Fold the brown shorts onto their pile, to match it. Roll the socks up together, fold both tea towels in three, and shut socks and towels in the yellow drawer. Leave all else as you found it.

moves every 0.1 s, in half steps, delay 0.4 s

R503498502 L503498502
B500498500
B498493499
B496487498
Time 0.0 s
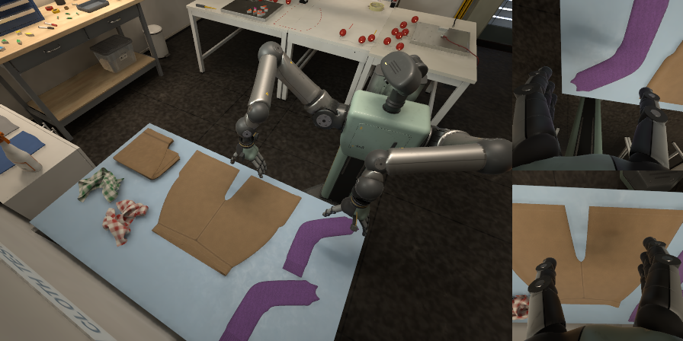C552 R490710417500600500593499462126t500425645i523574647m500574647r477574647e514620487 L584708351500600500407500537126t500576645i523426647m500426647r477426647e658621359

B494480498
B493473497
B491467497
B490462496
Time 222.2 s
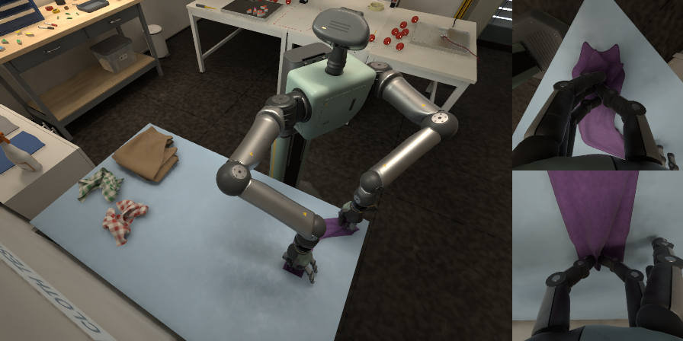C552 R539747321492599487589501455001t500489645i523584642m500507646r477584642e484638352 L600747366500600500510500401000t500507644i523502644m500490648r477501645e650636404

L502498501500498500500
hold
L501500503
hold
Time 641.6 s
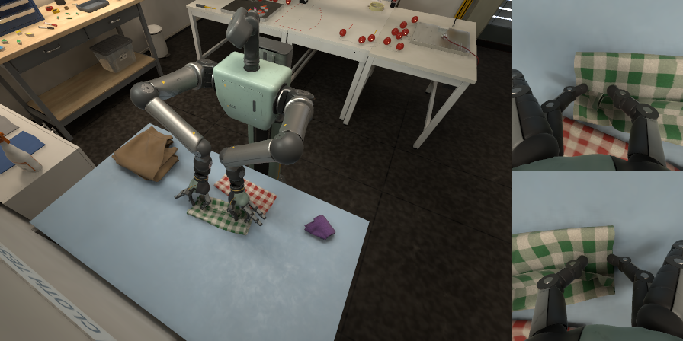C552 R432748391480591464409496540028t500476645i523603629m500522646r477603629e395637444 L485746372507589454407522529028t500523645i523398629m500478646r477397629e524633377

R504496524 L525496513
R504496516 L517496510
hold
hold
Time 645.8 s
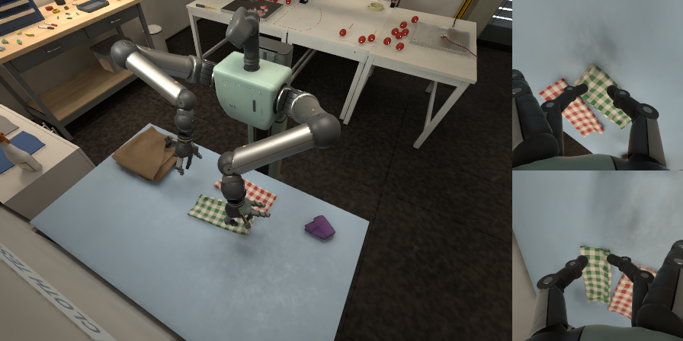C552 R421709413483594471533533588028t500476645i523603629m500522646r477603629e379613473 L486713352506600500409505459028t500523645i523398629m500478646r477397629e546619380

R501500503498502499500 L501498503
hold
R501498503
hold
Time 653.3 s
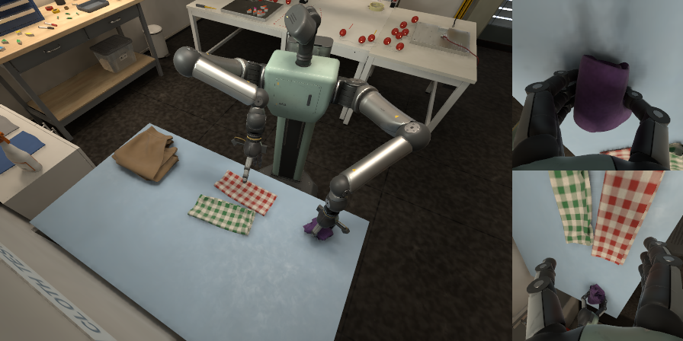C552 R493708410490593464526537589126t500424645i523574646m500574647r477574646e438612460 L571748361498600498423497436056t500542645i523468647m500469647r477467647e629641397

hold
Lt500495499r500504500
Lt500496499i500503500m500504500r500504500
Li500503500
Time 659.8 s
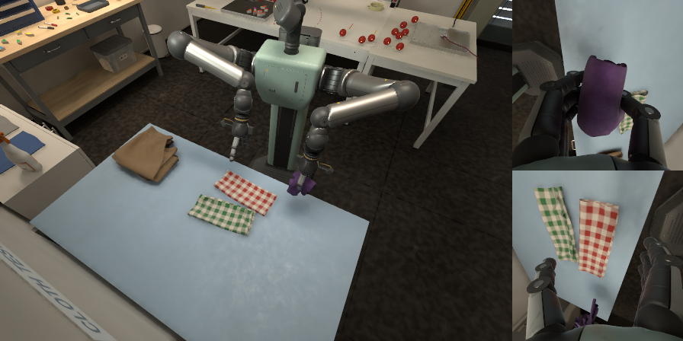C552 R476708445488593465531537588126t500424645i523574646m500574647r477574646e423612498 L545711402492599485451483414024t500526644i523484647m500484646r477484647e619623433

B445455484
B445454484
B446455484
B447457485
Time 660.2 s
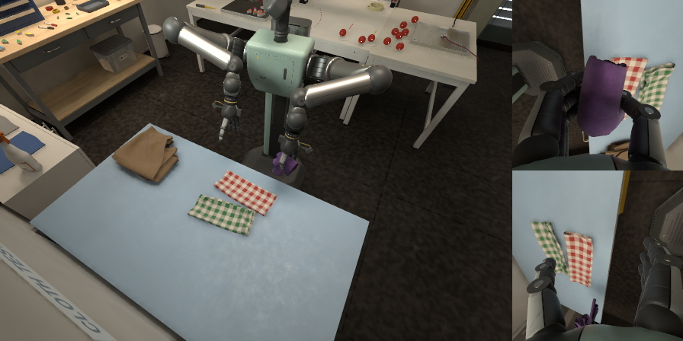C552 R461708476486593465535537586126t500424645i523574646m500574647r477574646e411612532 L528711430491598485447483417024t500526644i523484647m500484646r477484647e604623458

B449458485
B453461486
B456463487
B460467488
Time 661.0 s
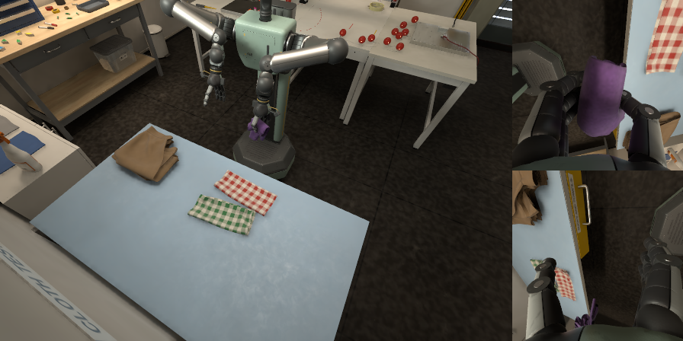C552 R438708537483593466542537582126t500424645i523574646m500574647r477574646e393613597 L501711485490598486440483422024t500526644i523484647m500484646r477484647e578623506

B485488496
B491493498
hold
hold
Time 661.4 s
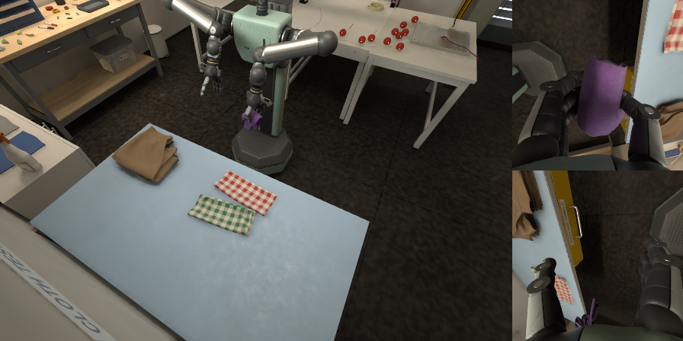C552 R433708554483593467544538581126t500424645i523574646m500574647r477574646e389613614 L494710501489598486438483423024t500526644i523484647m500484646r477484647e572623520

hold
hold
hold
hold
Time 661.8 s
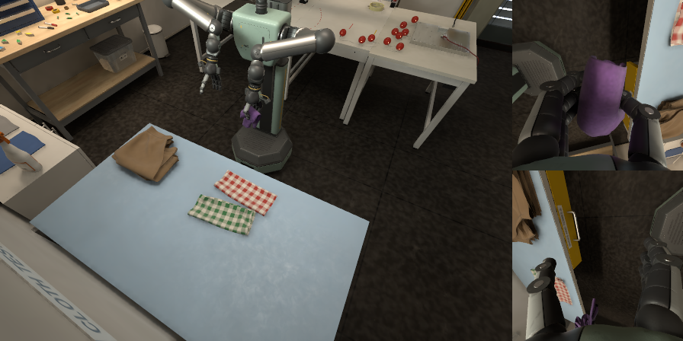C552 R432708557482593467545537581126t500424645i523574646m500574647r477574646e389613618 L493711503489598486438483423024t500526644i523484647m500484646r477484647e571623522

hold
hold
hold
hold
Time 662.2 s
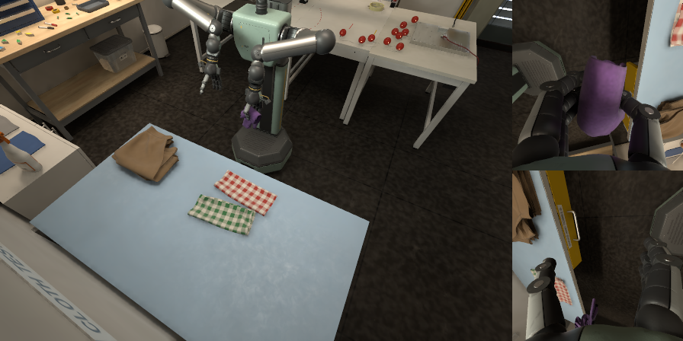C552 R432708557482593467545537581126t500424645i523574646m500574647r477574646e389612618 L494711503489598486438483423024t500526644i523484647m500484646r477484647e572623522

hold
R498508499497500501500t500503500i500497500m500498499r500497500
R497518493496500502500t500506500i500493500m500495499r500494500
R494530487493500503500t500509500i500491500m500492499r500491500
R492536481492500505500t500510500i500490500m500491500r500490500
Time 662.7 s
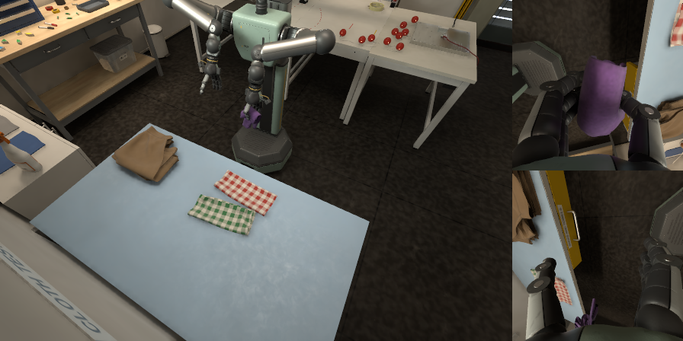C552 R432708557482593467545537581126t500424645i523574646m500574647r477574646e389613618 L494711503489598486438483423024t500526644i523484647m500484646r477484647e572623522

R492538481491500507500t500510500i500490500m500490500r500489500
R492536481490500505500t500508500i500489500m500489500r500489500
R492538481490500505500t500507500i500489500m500489500r500489500
R491538480491500504500t500506500i500489500m500489500r500489500
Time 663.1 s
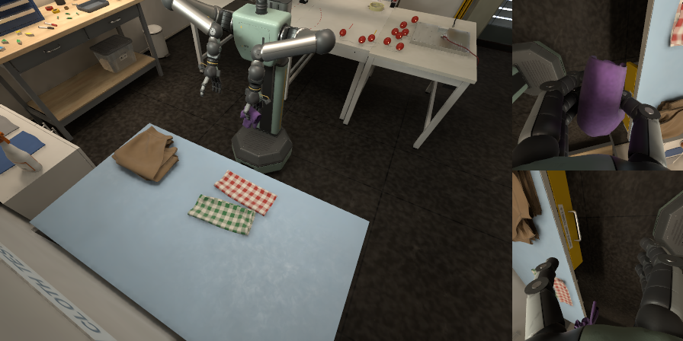C552 R431713554481591464544541580117t500432645i523566647m500567647r477566647e389616614 L494711503489598486438483423024t500526644i523484647m500484646r477484647e572623522

R491538480491500504500t500506499i500489500m500489500r500489500
R491538480490500505500t500507499i500488500m500488500r500488500e506526475
R491536480491500507500t500508499i500488500m500488500r500488500
R492536479491500504500t500509500i500488500m500488500r500488500
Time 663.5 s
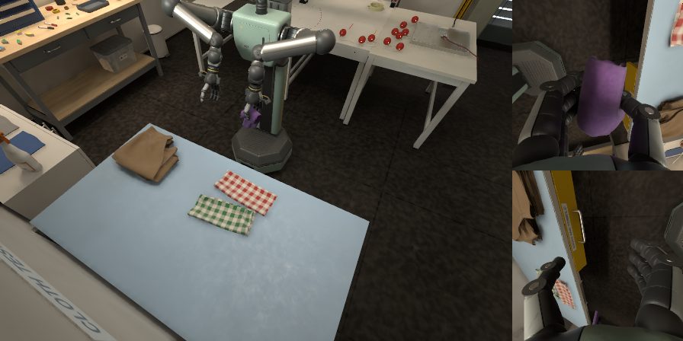C552 R429722549477588458542548577095t500441645i523553647m500554647r477553647e390623608 L494711503489598486438483423024t500526644i523484647m500484646r477484647e572623522

R490536478491500504500t500510500i500488500m500488500r500488500
R489536479490500505500t500511500i500488500m500488500r500488500
R489534479492500505500t500510500i500488500m500488500r500488500
R488534477493500503500t500510500i500494500m500489500r500495500
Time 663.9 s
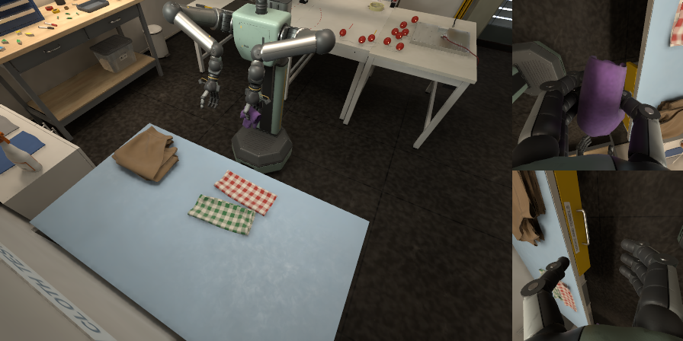C552 R427730544474584453540554574074t500448645i523539647m500540647r477539647e391629603 L494711503489598486438483423024t500526644i523484647m500484646r477484647e572623522

R488534477493500503500t500511500i500495500m500495500r500495500
R489536479493500503500t500512500i500496500m500496500r500496500
R490534478t500512500
R488534477493498503500t500502500i500499500m500499500r500499500
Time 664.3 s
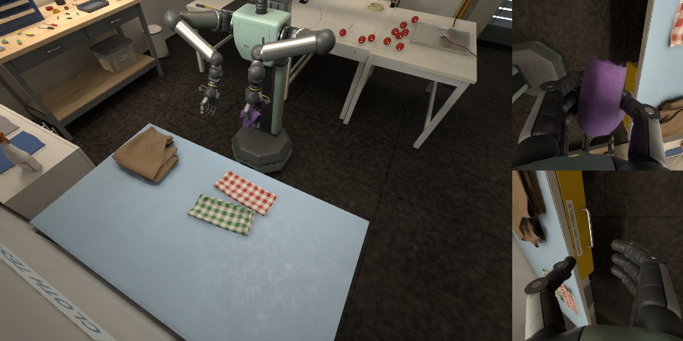C552 R425738539471580448539560570049t500459645i523526647m500526647r477526647e391636599 L494711503489598486438483423024t500526644i523484647m500484646r477484647e572623522

R487532476493498503500t500503499i500497499m500497499r500497499
R487532476493500503500t500501500i500499500m500499500r500499500e490548501
R489532475493500503500t500505500m500500501e494546499
R487534476i500501500m500501500r500501500e498536496
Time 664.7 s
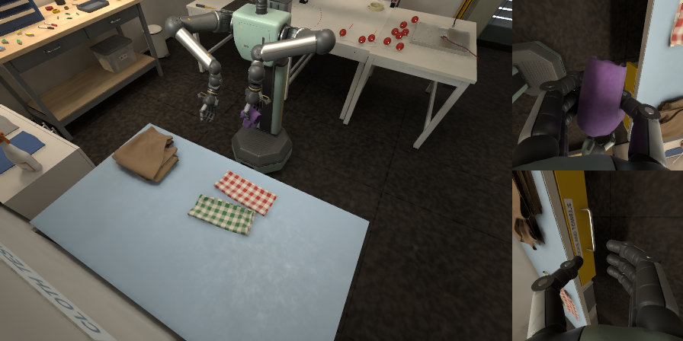C552 R422746533469578445538563568032t500471645i523521647m500521647r477521647e391643597 L494711503489598486438483423024t500526644i523484647m500484646r477484647e572623522

R488532474493500503500t500504500i500501500e496542500
R488532474493500503500t500504499i500498500m500498499r500498500e494548506
R487532476493500503500t500501500i500501500m500501500r500500501e497540501
R485530475t500502500i500499500m500499500r500499500e504528498
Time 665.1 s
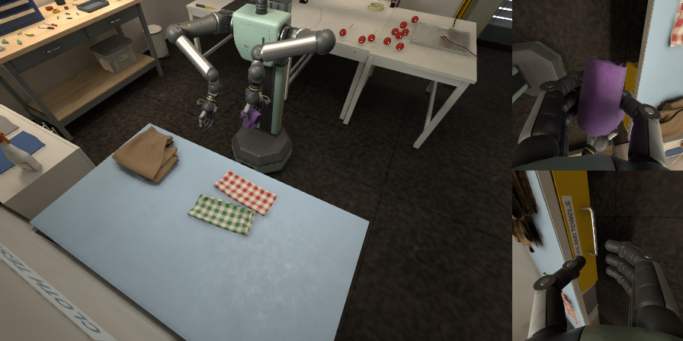C552 R419754527468574442536567565029t500474645i523520646m500521647r477520646e390651597 L494711503489598486438483423024t500526644i523484647m500484646r477484647e572623522

R486530473495498501500t500500501i500501500m500501500r500501500e502530501
R488528474493498503500e498536503
R488524481e502528501
R491516488496500502500
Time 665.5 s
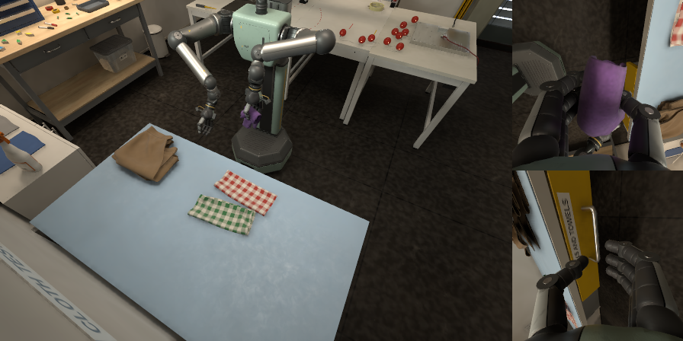C552 R416761521466571439534570562025t500477644i523520646m500520646r477520647e390660597 L494711503489598486438483423024t500526644i523484647m500484646r477484647e572623522

R497508493
hold
hold
hold
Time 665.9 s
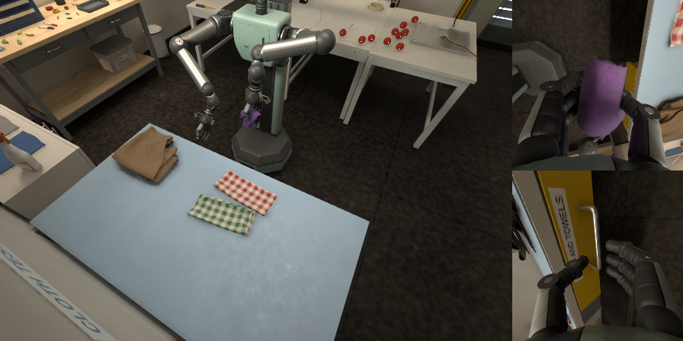C552 R413767515465568436533573560026t500477645i523521646m500521646r477521647e390665597 L494711503489598486438483423024t500526644i523484647m500484646r477484647e572623522

R495508492
R490518482e503522499
R489524479e502534504
R486526480499500497500e503528502
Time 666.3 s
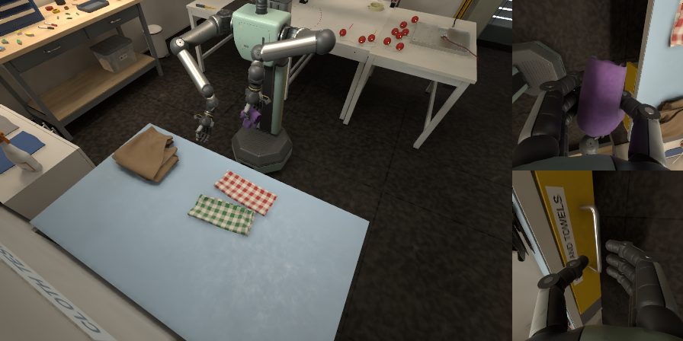C552 R413768514464568436533573560026t500477645i523521646m500521646r477521647e391666597 L494711503489598486438483423024t500526644i523484647m500484646r477484647e572623522

R486524480
R488522481
R490516485
R493512489
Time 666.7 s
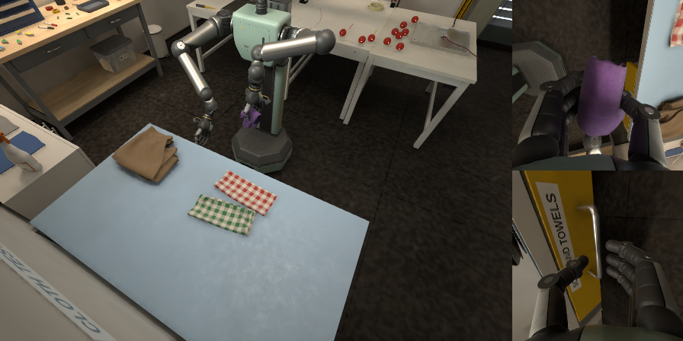C552 R410773510465568436533573560026t500477645i523521646m500521646r477521647e391671597 L494711503489598486438483423024t500526644i523484647m500484646r477484647e572623522

R493510491
R495508492e503518502
R498504496
hold
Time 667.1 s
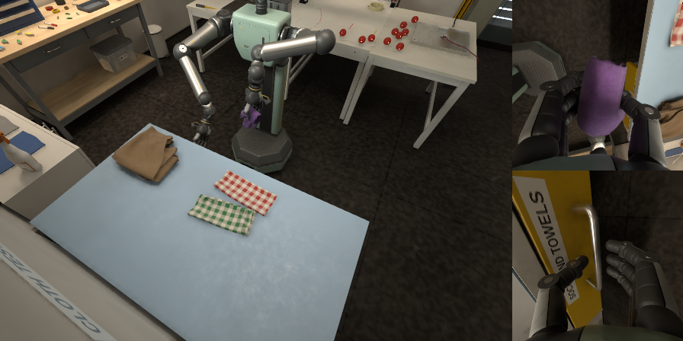C552 R408778506465568436533573560026t500477645i523521646m500521646r477521647e393673595 L494711503489598486438483423024t500526644i523484647m500484646r477484647e572623522

hold
hold
Rt500505499i500497500m500497500r500496500
Rt500506499i500495500m500496500r500495500
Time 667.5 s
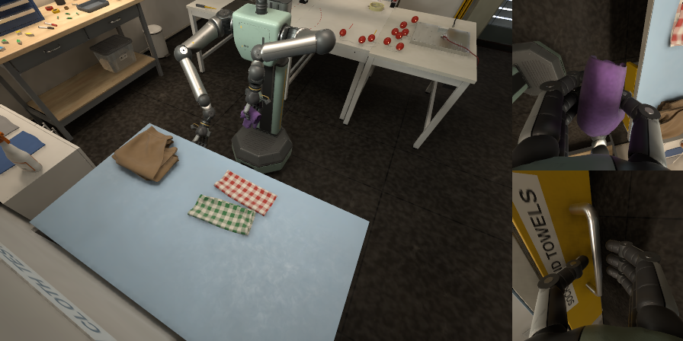C552 R407779505465568436533573560026t500477645i523521646m500521646r477521647e394676596 L494711503489598486438483423024t500526644i523484647m500484646r477484647e572623522

Rt500506500r500495500
Rt500505500i500495500m500496500r500495500
Rt500505500i500495500m500496500r500495500
Rt500505500i500495500m500496500r500495500
Rt500505500i500495500m500496500r500495500
Rt500505500i500495500m500496500r500495500
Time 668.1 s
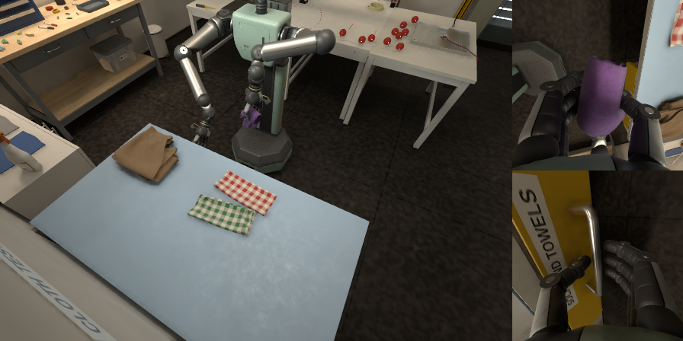C552 R407779505465568436533573560018t500482645i523517646m500518646r477516647e394676596 L494711503489598486438483423024t500526644i523484647m500484646r477484647e572623522

Rt500505500i500495500m500496500r500495500
Rt500505500i500495500m500496500r500495500
Rt500501500i500495500m500496500r500495500
Rt500499500m500496500
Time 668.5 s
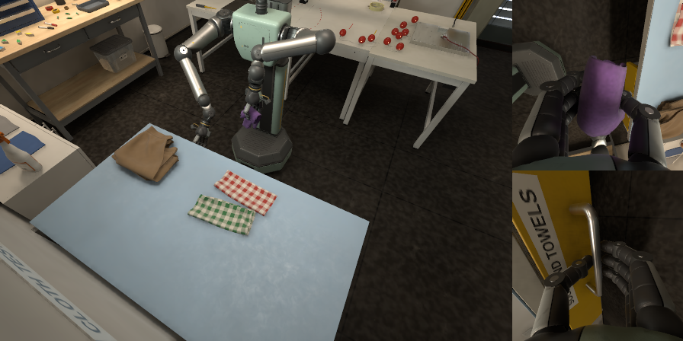C552 R407779505465568436533573560007t500488645i523510647m500513646r477510647e394676596 L494711503489598486438483423024t500526644i523484647m500484646r477484647e572623522

Rm500496500
Rt500505498i500498499m500499499r500498499
Rt500515493i500494497m500495497r500493496
Rt500524487i500489494m500491495r500488494
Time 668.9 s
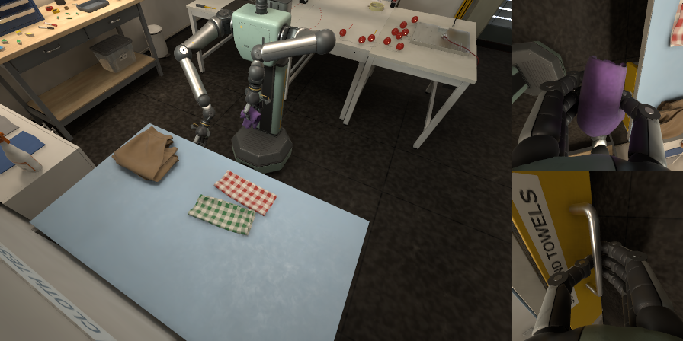C552 R407779505465568436533573560001t500489645i523505647m500508646r477504647e394676596 L494711503489598486438483423024t500526644i523484647m500484646r477484647e572623522

Rt500525486i500488494m500489495r500487494
Rt500522487
Rr500492496
Rt500519488i500494497m500485494
hold
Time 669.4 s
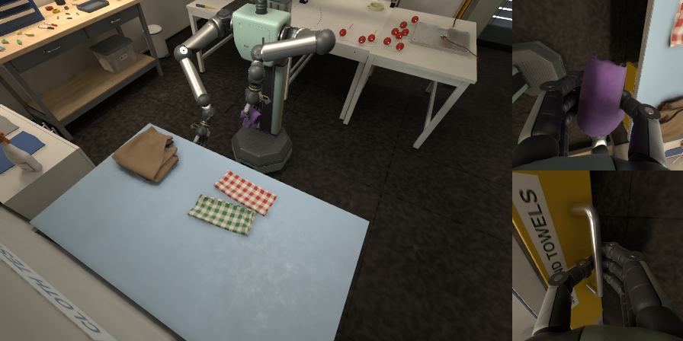C552 R407779504465568436533573560000t500495643i523501645m500507646r477501645e394676596 L494711503489598486438483423024t500526644i523484647m500484646r477484647e572623522

hold
R503492507i500493497r500493496
R505492510
R509492517
R513492524
R518492532
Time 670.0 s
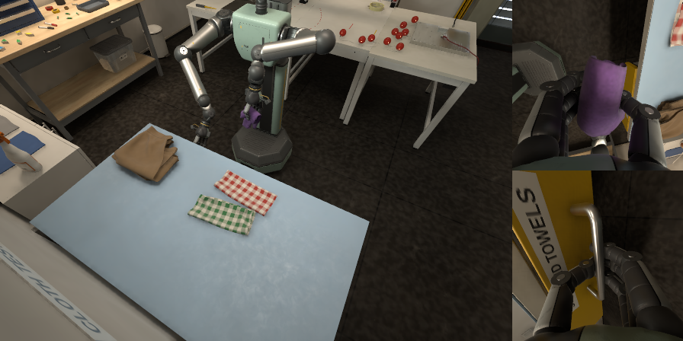C552 R407779505465568436533573560000t500498642i523498643m500509646r477497644e394676596 L494711503489598486438483423024t500526644i523484647m500484646r477484647e572623522

R521492538
R524492542
R524492542
R524494542
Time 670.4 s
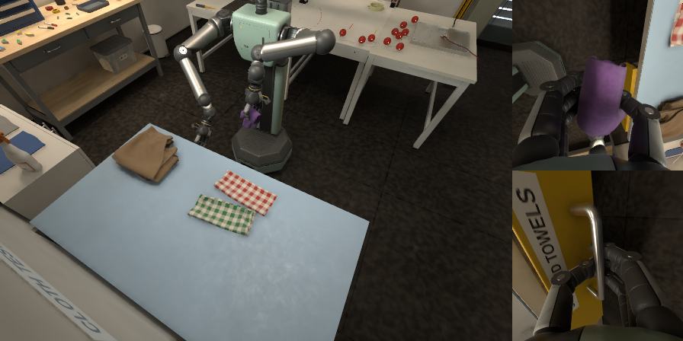C552 R409779508465568436533573560000t500498642i523498644m500509646r477497644e392676597 L494711503489598486438483423024t500526644i523484647m500484646r477484647e572623522

R524494545
R524494545
R524494545
R523494544
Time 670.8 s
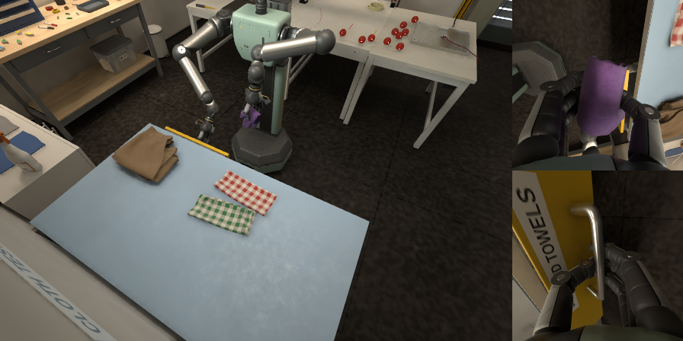C552 R414779518465568436533573560000t500498642i523498644m500509646r477497644e390676600 L494711503489598486438483423024t500526644i523484647m500484646r477484647e572623522

R523494544
R524494545
R525494543
R525494543
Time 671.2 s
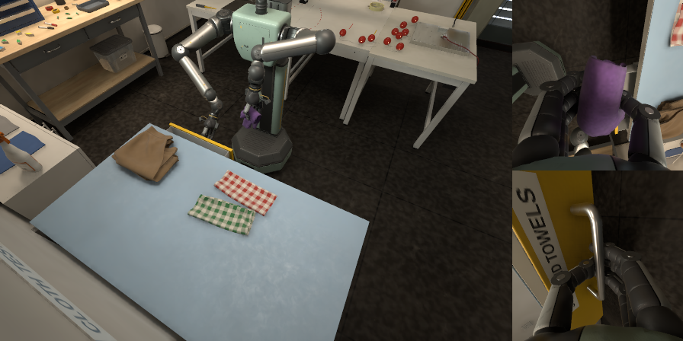C552 R419779525465568436533573560000t500498642i523498644m500509646r477497644e388677602 L494711503489598486438483423024t500526644i523484647m500484646r477484647e572623522

R524494545
R524494545
R524494545
R525494543
